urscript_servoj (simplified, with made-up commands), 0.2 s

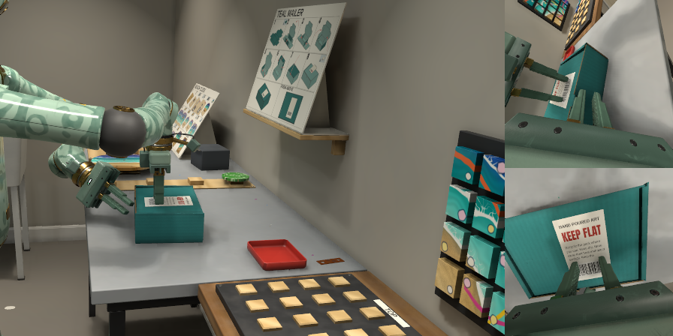R joints 90 15 -87 89 117 -110 113, 495 -27 84, 2 0 -100, -8 -100 0, 36. L joints 72 37 -107 130 1 -63 31, 419 -5 55, 65 -64 -40, -50 4 -86, 14. Torso joints 304. Base. Camera 293 -1300 468, 32 92 -23, 95 -31 7
right: servoj([1.5789, 0.2640, -1.5129, 1.5466, 2.0378, -1.9236, 1.9756])
right: rq_move(172)
left: servoj([1.2604, 0.6530, -1.8736, 2.2707, 0.0229, -1.1006, 0.5430])
left: rq_move(223)
set_torso([0.304])
set_base([0.000, 0.000, 0.0000])

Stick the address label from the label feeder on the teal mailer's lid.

right: servoj([1.5800, 0.2816, -1.5287, 1.6166, 2.0477, -1.9111, 2.0277])
left: servoj([1.2596, 0.6499, -1.8725, 2.2673, 0.0220, -1.1008, 0.5434])
left: rq_move(222)
set_base([0.000, 0.000, -0.0001])
